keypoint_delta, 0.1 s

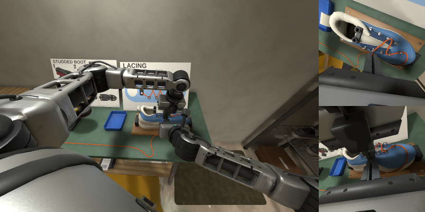R 34 410 312, -22 51 83, 97 21 13, 3. L 30 410 344, -21 98 5, 97 21 12, 3. Base. Head 28 45. Camera 530, 0 70 71, 100 0 0

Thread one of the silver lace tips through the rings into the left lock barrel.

R500500500486496498515503502 L500500500496500499504502500
